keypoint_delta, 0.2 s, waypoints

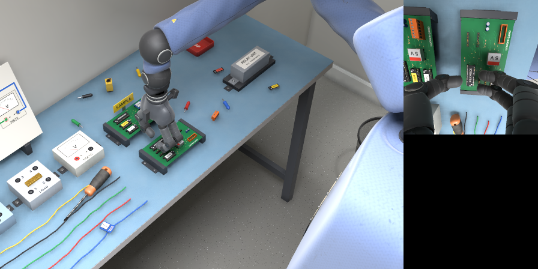R -119 1324 1194, -4 100 1, 73 3 -68, 29, tips 0 -28 159, 15 24 160, -15 23 160. Base. Camera 1373, 1 74 68, 100 -1 0

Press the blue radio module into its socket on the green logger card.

R516475493460491498462501489t500501500i500501500m500501500 B500500500
